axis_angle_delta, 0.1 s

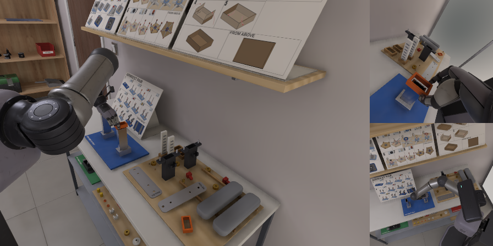R 503 -92 172, 20 -19 -96, -68 -73 0, 18, tips 13 17 104, 12 56 105, 6 38 53, -8 36 47. Base. Camera -299 -484 655, 88 9 -47, 13 -99 5

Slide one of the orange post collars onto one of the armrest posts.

position: -0.2 -0.1 -0.3; rotation: -0.56 -0.37 0.74 2.0; gripper: 0.2; thumb: 0.1 1.3 -0.3; index: 0.2 -1.2 -0.3; middle: 0.0 0.0 0.0; ring: 0.0 0.0 0.0
